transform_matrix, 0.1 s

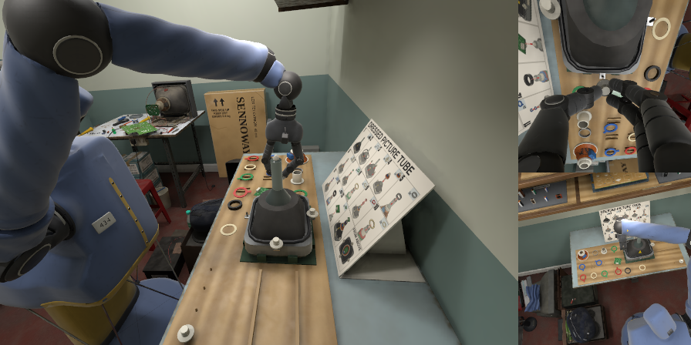R 706 130 146, -11 0 -99, -99 -3 11, 7, tips 0 -15 175, 15 16 178, -15 14 178. Base. Camera 778 -560 522, -18 86 -48, 98 16 -8
matrix: 0.028 -0.994 -0.107 0.706 -1.000 -0.028 -0.002 0.130 -0.001 0.107 -0.994 0.146; gripper: 0.007; thumb: 0.000 -0.015 0.175; index: 0.015 0.016 0.178; middle: -0.015 0.014 0.178
base: 0.000 0.000 0.000

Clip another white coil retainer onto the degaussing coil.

matrix: 0.028 -0.994 -0.107 0.707 -1.000 -0.028 -0.002 0.129 -0.001 0.107 -0.994 0.142; gripper: 0.000; thumb: 0.000 -0.009 0.173; index: 0.015 0.009 0.175; middle: -0.015 0.009 0.176
